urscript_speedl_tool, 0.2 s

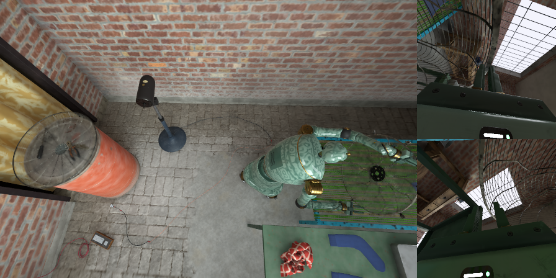R 1246 1733 75, 96 -21 -19, 11 -35 93, 32. L 1367 1271 352, 86 9 -50, 11 -99 0, 9. Base. Camera 2359, -4 91 40, 100 4 0

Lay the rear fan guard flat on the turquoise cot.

speedl(in_tool([0.000, -0.008, 0.005, 0.04, -0.01, 0.05]), a=5) # right
rq_move(181) # right
speedl(in_tool([0.000, 0.000, 0.000, 0.00, 0.00, 0.00]), a=5) # left
rq_move(255) # left
set_base([0.000, 0.000, 0.00])
